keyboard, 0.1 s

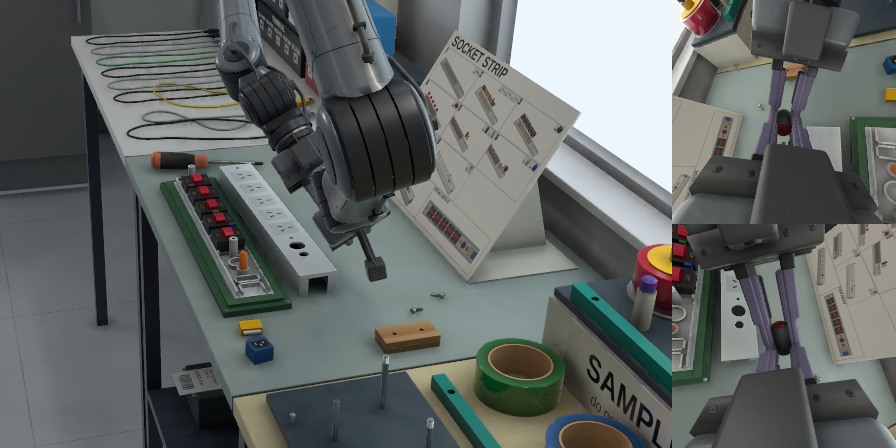R 60 683 1368, 8 61 78, 81 -50 30, 20. L 45 669 1386, 57 61 -55, -82 50 -29, 20. Base. Camera 786, 2 44 90, 100 -5 0

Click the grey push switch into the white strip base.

R> z13 L> x20
